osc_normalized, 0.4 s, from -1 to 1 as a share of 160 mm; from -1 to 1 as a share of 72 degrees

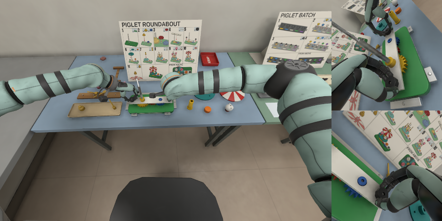R 550 -8 55, 0 0 -100, 100 -3 0, 20, tips 12 23 104, 21 54 105, 6 56 105. L 539 182 55, 0 0 -100, -48 88 0, 20, tips 13 -23 104, 20 -56 105, 6 -56 105. Base. Head 1 46. Camera 172 3 518, 54 1 -84, 2 -100 0

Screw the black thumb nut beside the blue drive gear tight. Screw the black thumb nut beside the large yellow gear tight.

[-0.005, -0.006, 0.000, -0.001, -0.002, -0.009, 0.88, -0.003, -0.013, 0.007, 0.006, 0.007, 0.008, -0.004, 0.009, 0.005, 0.000, 0.000, 0.000, 0.000, 0.000, 0.000, 0.88, 0.000, 0.000, 0.000, 0.000, 0.000, 0.000, 0.000, 0.000, 0.000, 0.000, 0.000, 0.000, 0.000, 0.000]
